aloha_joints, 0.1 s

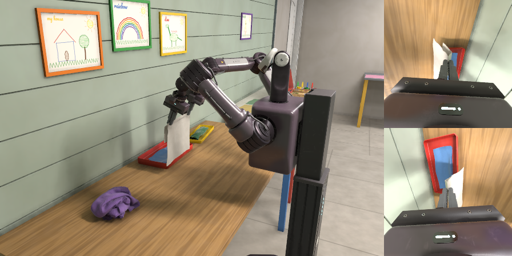R joints 139 27 -117 96 -71 23 61, 562 -114 1056, 37 5 -93, -92 -11 -37, 3. L joints 140 19 -116 96 -73 24 80, 540 81 1056, 37 4 -93, 92 10 37, 2. Torso joints 611. Base. Camera -287 1253 1486, 49 -82 -31, -86 -52 0
[2.447, 0.340, -2.030, 1.682, -1.279, 0.422, 1.394, 0.02, 2.418, 0.469, -2.046, 1.669, -1.233, 0.400, 1.068, 0.02, 0.611, 0.000, 0.000, 0.000]

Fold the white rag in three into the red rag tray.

[2.447, 0.342, -2.031, 1.684, -1.279, 0.421, 1.393, 0.00, 2.418, 0.466, -2.047, 1.667, -1.234, 0.399, 1.069, 0.05, 0.611, 0.001, -0.048, 0.000]
